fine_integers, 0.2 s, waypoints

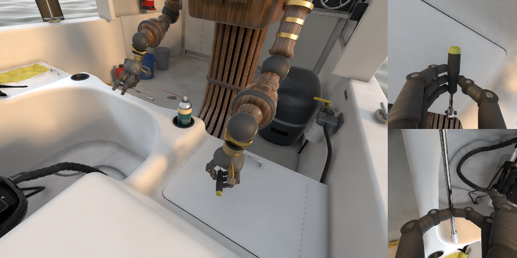R 319 -378 590, 34 -16 -93, 93 18 31, 0, tips 0 -11 128, 23 78 145, 0 7 130, -23 85 142. L 511 232 532, -2 -8 -100, 36 -93 7, 13, tips 0 17 144, 23 -16 146, 0 -14 146, -23 -14 145. Camera 889 308 1041, -68 -35 -64, -51 86 7
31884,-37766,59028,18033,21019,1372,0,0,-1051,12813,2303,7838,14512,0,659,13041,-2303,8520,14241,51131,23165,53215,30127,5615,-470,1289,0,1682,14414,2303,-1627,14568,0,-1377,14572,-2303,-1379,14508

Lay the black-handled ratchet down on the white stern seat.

28995,-39673,54698,20763,21398,368,0,0,838,11410,2303,7826,14521,0,-2249,10342,-2303,8909,13958,51706,24696,47736,30956,4452,121,0,0,-1552,12570,2303,83,13885,0,591,13691,-2303,281,13776
